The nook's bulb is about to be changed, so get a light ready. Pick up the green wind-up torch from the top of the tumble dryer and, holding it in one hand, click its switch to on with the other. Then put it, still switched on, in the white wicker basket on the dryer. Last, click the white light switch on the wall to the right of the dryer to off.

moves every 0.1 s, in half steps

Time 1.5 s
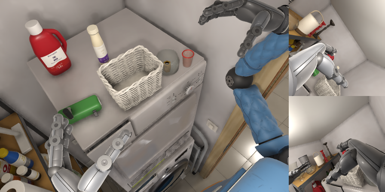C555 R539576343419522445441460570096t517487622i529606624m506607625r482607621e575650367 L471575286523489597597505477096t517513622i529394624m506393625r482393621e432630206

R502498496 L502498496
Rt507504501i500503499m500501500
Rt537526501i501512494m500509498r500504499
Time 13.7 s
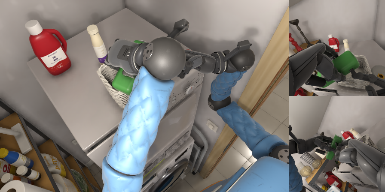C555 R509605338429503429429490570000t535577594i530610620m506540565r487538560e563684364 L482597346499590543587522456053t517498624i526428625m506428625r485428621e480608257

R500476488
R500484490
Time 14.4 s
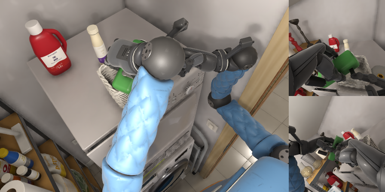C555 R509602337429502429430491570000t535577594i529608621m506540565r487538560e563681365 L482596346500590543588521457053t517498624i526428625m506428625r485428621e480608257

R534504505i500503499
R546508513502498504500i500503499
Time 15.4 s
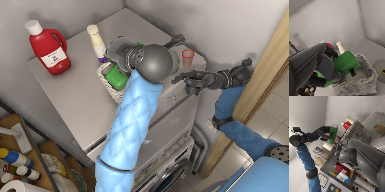C555 R525630337448483416416493554000t535577594i530610620m506540565r487538560e573718354 L479604355491591539569534437053t517498624i526428625m506428625r485428621e475611259

R510596482496486480500 L499524550490524520500
R506578484500490482500 L501520544490520516500
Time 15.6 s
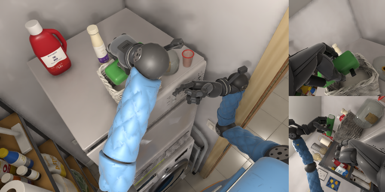C555 R526638336451484414414498550000t535577594i530610620m506540565r487538560e577726349 L478606360488592537563536431053t517498624i526428625m506428625r485428621e477613263

R504554488500494488500 L501514532492514512500
R502528490 L500504514
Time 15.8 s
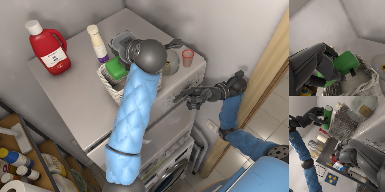C555 R527648335453486413412505547000t535577594i530610620m506540565r487538560e580729346 L479609366485593534554537424053t517498624i526428625m506428625r485428621e479615266

R500506492502500496500
R498498494502500498500 L498496490
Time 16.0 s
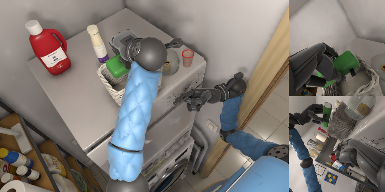C555 R527649335453487413412506547000t535577594i530610620m506540565r487538560e581730346 L479609367484593534553537424053t517498624i526428625m506428625r485428621e480615267

hold
hold
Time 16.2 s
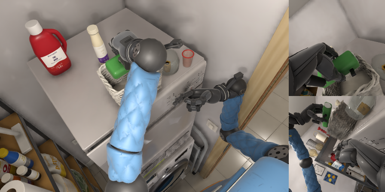C555 R527649334453488413412505547000t535577594i530610620m506540565r487538560e581730346 L478609366484593534554537424053t517498624i526428625m506428625r485428621e480615266

hold
R502496496
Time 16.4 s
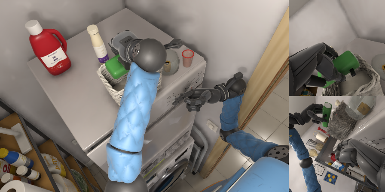C555 R527649335453488413412505547000t535577594i530610620m506540565r487538560e581730346 L478609366484593535554537424053t517498624i526428625m506428625r485428621e480615267

R502506494500500498500 L500502494500498498500
R502524490500498494500e506514488 L498510496500494494500
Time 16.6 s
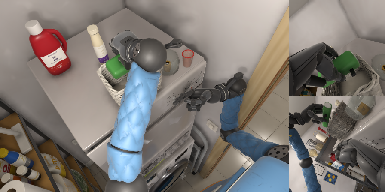C555 R527650335453488413412506547000t535577594i530610620m506540565r487538560e582730346 L478610367485593534554537425053t517498624i526428625m506428625r485428621e480616267

R502548488502496488500e516524478 L494522498498490488500
R502574486504496480500e532530471 L492536498496488484500
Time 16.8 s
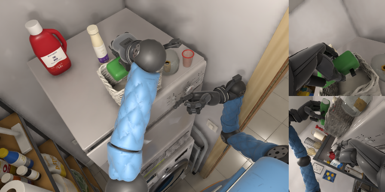C555 R527654334453489412412508546000t535577594i530610620m506540565r487538560e583733343 L478611367486593534557535426053t517498624i526428625m506428625r485428621e480617268

R504590486506496476500e543534465 L492544498494488482500
R504596486506494476500e545532465 L494548498490490484500
